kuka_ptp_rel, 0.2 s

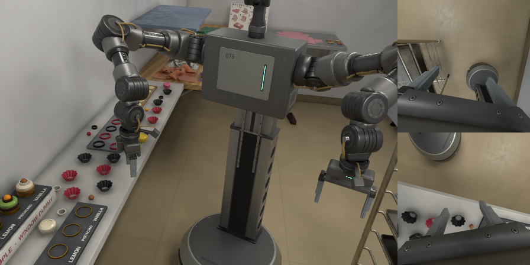R joints 109 23 -130 100 -55 11 -154, 536 -224 959, 0 0 -100, 66 75 0, 70. L joints -46 131 29 109 -58 18 140, 473 441 1046, 0 0 -100, 0 -100 0, 110. Torso joints 786. Base. Camera 1325 421 1644, -79 -39 -47, -47 88 6

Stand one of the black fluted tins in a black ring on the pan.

R: PTP_REL {A1 -2.28, A2 3.10, A3 -1.22, A4 -4.81, A5 0.49, A6 0.34, A7 0.43}
L: PTP_REL {A1 -0.05, A2 -0.05, A3 -0.01, A4 0.05, A5 0.04, A6 -0.09, A7 0.01}
